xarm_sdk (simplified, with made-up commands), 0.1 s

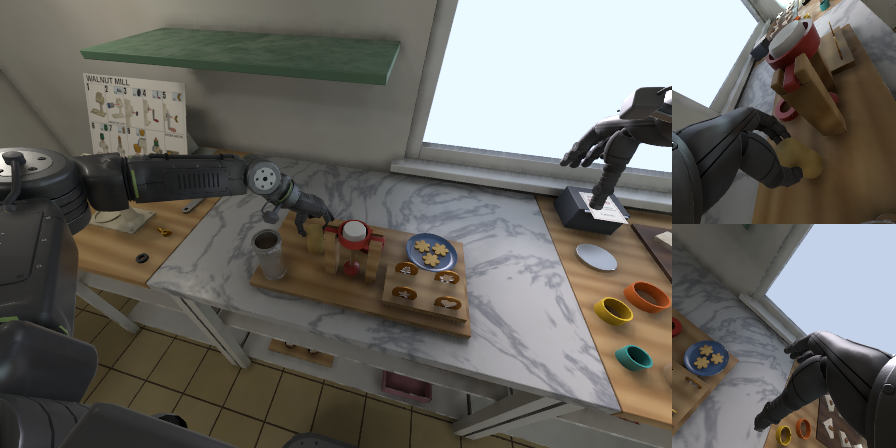R 508 -239 1139, 0 0 -100, 100 0 0, 81, tips 13 -10 103, 18 89 104, 3 90 105, -11 90 102, -24 88 86. L 538 178 889, 0 0 -100, -50 86 0, 37, tips 13 -14 104, 20 -64 105, 5 -65 105, -8 -34 52, -18 -33 46. Base. Head 14 46. Camera 132 20 1358, 68 17 -72, 25 -97 0
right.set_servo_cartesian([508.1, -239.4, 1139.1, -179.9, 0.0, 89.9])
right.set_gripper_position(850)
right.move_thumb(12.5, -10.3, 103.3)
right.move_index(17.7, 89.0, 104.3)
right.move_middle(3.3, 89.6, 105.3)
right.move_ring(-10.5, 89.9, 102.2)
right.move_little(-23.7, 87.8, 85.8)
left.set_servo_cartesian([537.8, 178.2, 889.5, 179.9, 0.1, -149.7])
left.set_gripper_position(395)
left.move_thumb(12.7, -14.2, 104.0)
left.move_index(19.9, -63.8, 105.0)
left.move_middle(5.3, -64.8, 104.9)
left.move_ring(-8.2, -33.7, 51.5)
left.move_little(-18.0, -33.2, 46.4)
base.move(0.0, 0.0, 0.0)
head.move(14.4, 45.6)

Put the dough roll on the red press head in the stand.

right.set_servo_cartesian([508.0, -239.3, 1139.2, -179.8, 0.1, 89.9])
left.set_servo_cartesian([537.9, 178.0, 891.8, 179.9, 0.1, -149.7])
left.set_gripper_position(233)
left.move_thumb(12.8, -18.6, 103.5)
left.move_index(19.7, -61.6, 104.7)
left.move_middle(5.3, -62.8, 104.5)
left.move_ring(-8.2, -34.5, 50.7)
left.move_little(-17.8, -33.9, 45.5)
base.move(0.1, 0.0, 0.0)
